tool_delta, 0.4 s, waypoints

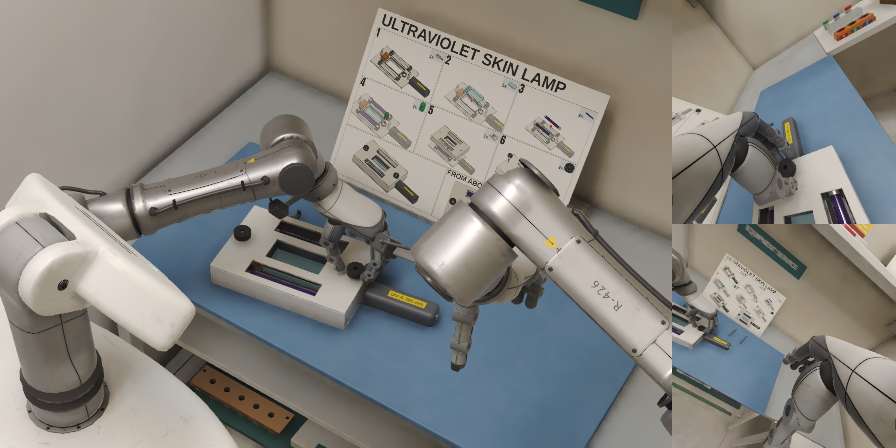R 183 947 820, 0 100 0, 60 0 80, 104, tips 9 -10 133, 25 112 135, 7 113 135, -11 113 131. L 54 1239 1181, -1 100 -1, -98 -1 19, 27, tips 15 -28 134, 27 -70 136, 7 -72 135, -11 -46 60. Base. Camera 1315, 1 70 72, 100 -2 0

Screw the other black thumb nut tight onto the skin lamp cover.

R500501501 L500498501501500389498t501498500i498501499m500501499r500502511 B500500500
